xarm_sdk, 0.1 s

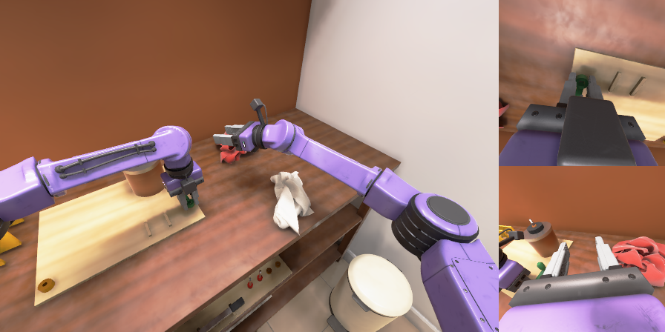R 701 102 172, 46 85 -26, 88 -47 0, 50. L 536 192 42, 0 0 -100, -63 78 0, 24. Base. Camera 135 3 530, 76 3 -65, 3 -100 0
right.set_servo_cartesian([700.9, 102.4, 171.8, -179.1, -75.1, 60.8])
right.set_gripper_position(456)
left.set_servo_cartesian([536.0, 192.3, 41.9, -179.9, -0.1, -141.1])
left.set_gripper_position(214)
base.move(0.0, 0.0, 0.0)

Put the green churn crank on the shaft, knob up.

right.set_servo_cartesian([700.7, 102.3, 172.0, -179.1, -75.1, 60.9])
left.set_servo_cartesian([546.2, 212.0, 90.3, -179.9, 0.0, -118.1])
left.set_gripper_position(0)
